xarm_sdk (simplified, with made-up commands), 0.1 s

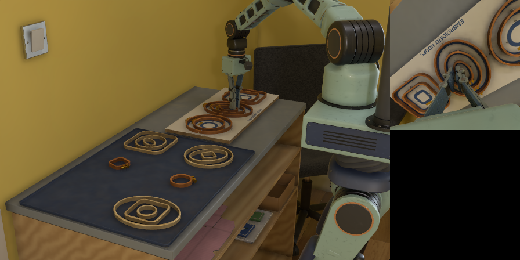R 511 -441 40, 1 0 -100, 36 93 0, 6. Base. Camera -181 1296 693, 41 -83 -38, -90 -44 0
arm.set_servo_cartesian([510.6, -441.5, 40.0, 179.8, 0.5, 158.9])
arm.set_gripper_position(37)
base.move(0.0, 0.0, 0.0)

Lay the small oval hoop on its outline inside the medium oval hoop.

arm.set_gripper_position(129)
base.move(0.0, -0.3, 0.0)
